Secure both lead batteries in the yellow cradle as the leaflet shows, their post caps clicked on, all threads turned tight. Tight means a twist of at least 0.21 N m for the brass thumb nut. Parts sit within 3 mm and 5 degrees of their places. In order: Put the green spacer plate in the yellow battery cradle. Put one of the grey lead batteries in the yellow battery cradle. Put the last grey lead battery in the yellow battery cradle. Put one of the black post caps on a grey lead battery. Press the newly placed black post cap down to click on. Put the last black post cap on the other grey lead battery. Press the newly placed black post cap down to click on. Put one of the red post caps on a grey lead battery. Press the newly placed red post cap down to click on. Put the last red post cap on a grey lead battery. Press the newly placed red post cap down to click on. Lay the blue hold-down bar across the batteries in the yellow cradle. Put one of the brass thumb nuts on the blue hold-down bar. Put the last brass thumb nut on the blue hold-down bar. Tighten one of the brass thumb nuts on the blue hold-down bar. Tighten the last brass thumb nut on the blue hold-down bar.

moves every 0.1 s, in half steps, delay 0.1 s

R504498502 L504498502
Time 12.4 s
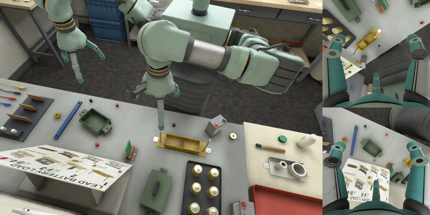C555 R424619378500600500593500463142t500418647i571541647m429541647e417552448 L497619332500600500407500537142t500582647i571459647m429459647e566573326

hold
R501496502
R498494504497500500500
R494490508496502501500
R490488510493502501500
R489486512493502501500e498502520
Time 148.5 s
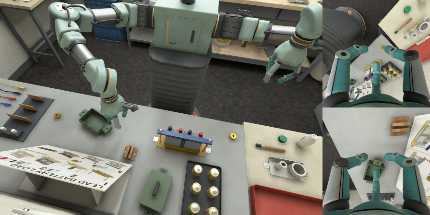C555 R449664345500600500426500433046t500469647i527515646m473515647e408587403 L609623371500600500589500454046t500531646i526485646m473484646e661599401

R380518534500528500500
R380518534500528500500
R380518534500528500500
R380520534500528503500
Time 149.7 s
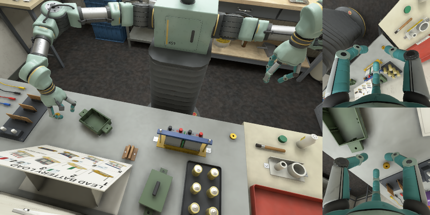C555 R384675362501600500402501481046t500469647i527515646m473515647e389600430 L608623371500600500589500454046t500531646i526485646m473484646e661599401

R412530526500520503500
R447536515498512501500
R479534507
R497520503500502500500
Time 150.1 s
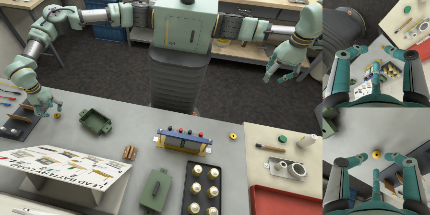C555 R367682366500600500400500494046t500469647i527515646m473515647e388605431 L608622371500600500589500454046t500531646i526485646m473484646e661599401

R501504502
hold
hold
hold
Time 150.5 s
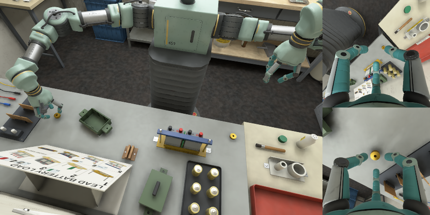C555 R367684366500600500400500495046t500469647i527515646m473515647e388606431 L608622371500600500589500454046t500531646i526485646m473484646e661599401

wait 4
R506496501
hold
hold
hold
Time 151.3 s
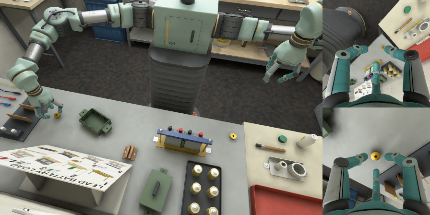C555 R367684366500600500400500495046t500469647i527515646m473515647e388606431 L608623371500600500589500454046t500531646i526485646m473484646e661599401

R503506503
R504514505
R505524506
R504528505498500501500
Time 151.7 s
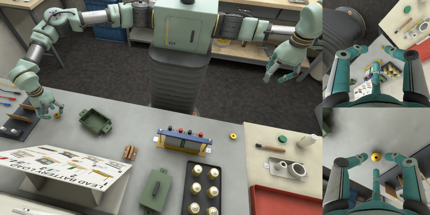C555 R368686366500600500400500495046t500469647i527515646m473515647e388606431 L608623371500600500589500454046t500531646i526485646m473484646e661599401

R503530503
R501526502
R501520502
R501514502
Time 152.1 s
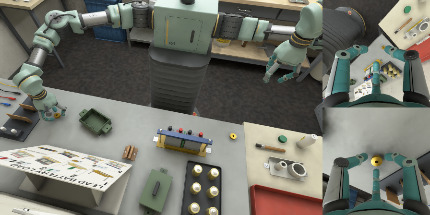C555 R368692366500600500400500495046t500469647i527515646m473515647e388609431 L608623371500600500589500454046t500531646i526485646m473484646e661599401

R501506502
hold
hold
Rt500505500i497498500m504498500
Ri496498500
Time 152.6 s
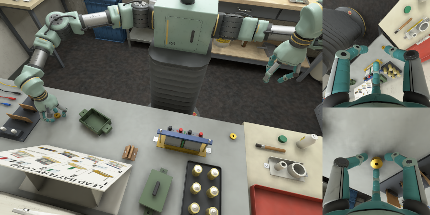C555 R368693366500600500400500495045t500470647i527515646m474515647e388610430 L608623371500600500589500454046t500531646i526485646m473484646e661599401

Rt500505500m504498500
Rt500505500i496498500m504498500
Rt500505500i496498500m504498500
Rt500505500i496498500m504497500
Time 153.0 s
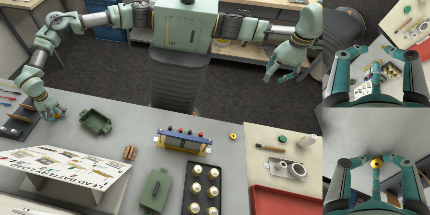C555 R368693366500600500400500495033t500477647i522513646m479513647e388610430 L608623371500600500589500454046t500531646i526485646m473484646e661599401

Rt500505500i496498500m504497500
Rt500505500i496498500m504497500
Rt500501500i496498500m501500500
Rt500502499i499499499m502499499
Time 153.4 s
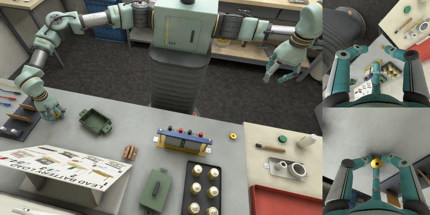C555 R368693366500600500400500495026t500481647i519511647m481511647e388610430 L608623371500600500589500454046t500531646i526485646m473484646e661599401

Rt500507496i492495496m509495495
Rt500513494i486492493m516491492
Rt500511495i487492494m514491493
hold
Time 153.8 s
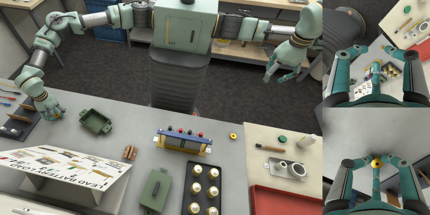C555 R368693366500600500400500495023t500482646i518510646m482510646e388610430 L608623371500600500589500454046t500531646i526485646m473484646e661599401

Ri487493494
Rm513492494
hold
hold
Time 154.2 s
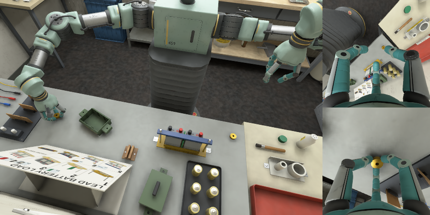C555 R368693366500600500400500495023t500482646i517511646m482510646e388610430 L608623371500600500589500454046t500531646i526485646m473484646e661599401

R504470502 L494516489
R513444500500498500500 L484538474e490504482
R538428492500492500500 L473562460e487512472
R567432484500484500500 L468576451e484520464
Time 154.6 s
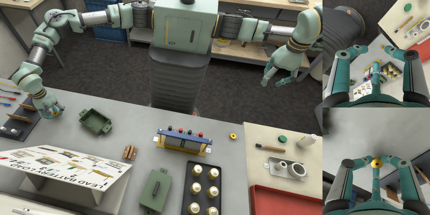C555 R370686366500600499400500493023t500482646i517511646m482510646e387606432 L605629366500600500589500454046t500531646i526485646m473484646e660600399

R597444477500476500500t500511495i486491492m516492492 L464584447500500500500
R612456473500472500500t500513494i484490491m518491491 L464586444
R619462472500472500500t500514494i482489490m519490490 L464586444
R621464471502472499500t500514493m519489490 L464586444
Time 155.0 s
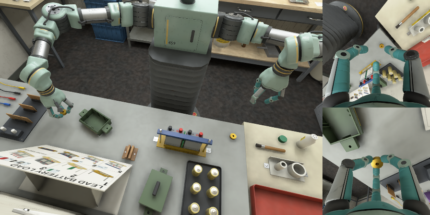C555 R387678361499600499402499479023t500482646i518510646m483510646e388601431 L600643357500600501589500454046t500531646i526485646m473484646e658603393

R621464471502472499500i482490490 L464588447
R621466471502470499500 L465590448
R622466472500472500500 L470594454
R622464472500472500500e539470440 L475598463
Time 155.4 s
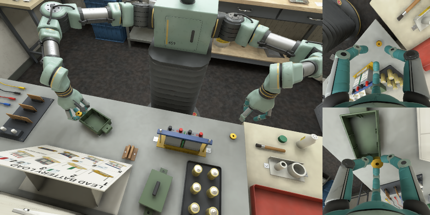C555 R412671355499600500409500459023t500483646i518510646m483510646e393596422 L592662346500600501589500454046t500531646i526485646m473484646e651612383

R621464471499472498500e543470436 L482598476
R619466472499470498500 L490594485
R619464472499470498500 L495574494
R619466472500472500500 L499552498
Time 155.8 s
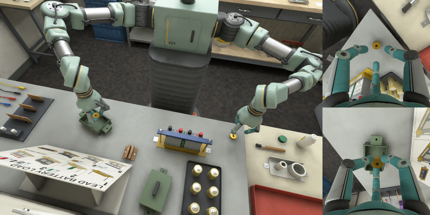C555 R434665349500600500418499443023t500483646i518510646m483510646e401590410 L590680342500600501589500454046t500531646i526485646m473484646e648620380

R619464472500472500500 L498526501
R619466472500472500500
R619466472502472499500
R619466472502472499500
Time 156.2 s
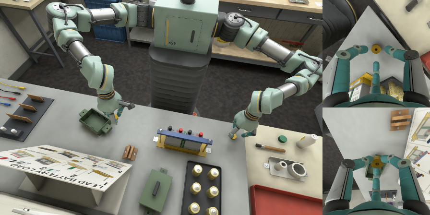C555 R454660345499600500428499431023t500483646i518510646m483510646e410587401 L590684341500600500589500454046t500531646i526485646m473484646e648621380

R618466473499470498500
R618466473499470498500
R618466473499472498500
R619466472500472500500
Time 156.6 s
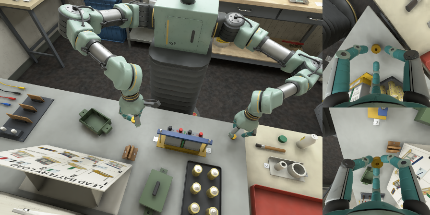C555 R479653338500600500444500417023t500483646i518510646m483510646e430582388 L590684341500600500589500454046t500531646i526485646m473484646e648621380

R615468473500472500500 L500496503500498500500
R606476475499474498500
R574500483499482498500
R538522492499490498500
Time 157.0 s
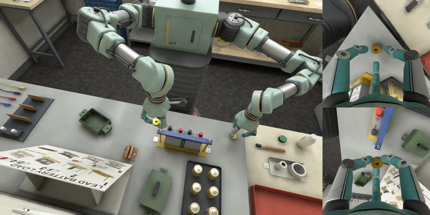C555 R499649333500600500459500409023t500483646i518510646m483510646e447580381 L590684341500600500589500455046t500531646i526485646m473484646e648621380

R510524500
Rt500514494i481491490
hold
hold
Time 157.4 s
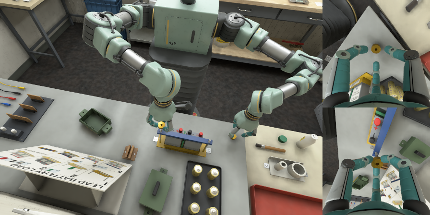C555 R501653333500600500460500408023t500483646i517511646m482510646e448583379 L590684341500600500589500455046t500531646i526485646m473484646e648621380

L500498503
hold
hold
R497498503
Ri482489489m519490489
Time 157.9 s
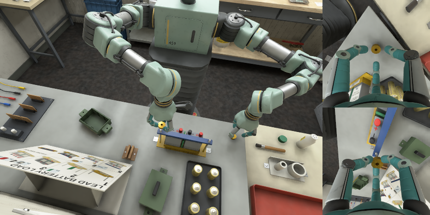C555 R501653333500600500460500408023t500483646i517511646m482510646e448583379 L590684341500600500589500455046t500531646i526485646m473484646e648621380

hold
hold
hold
hold
R495498504 L497496503
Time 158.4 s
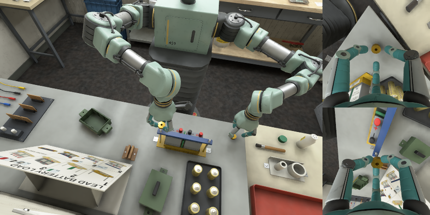C555 R501653333500600500460500408022t500483646i517510646m482510646e448583379 L590684341500600500589500455046t500531646i526485646m473484646e648621380

hold
hold
hold
hold
L496506501
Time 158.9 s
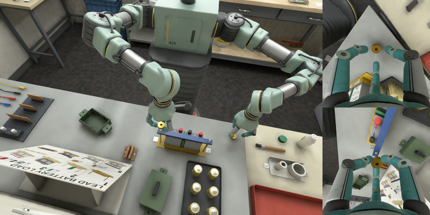C555 R501653333500600500460500408022t500483646i517510646m482510646e448583380 L589684341500600500589500455046t500531646i526485646m473484646e648621380

L494514499
L493524501
L494528499
L496528501
